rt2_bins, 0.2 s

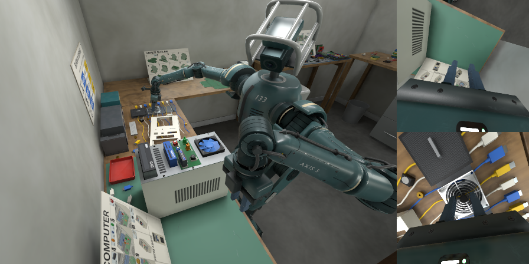R 457 -650 32, 19 -6 -98, -29 -96 0, 34. L 400 390 326, 0 0 -100, -14 99 0, 27. Base. Camera 607 616 759, -30 -74 -60, -93 36 2

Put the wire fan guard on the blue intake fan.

0 128 128 127 128 128 128 234 128 128 128 128 128 128 193 128 128 128
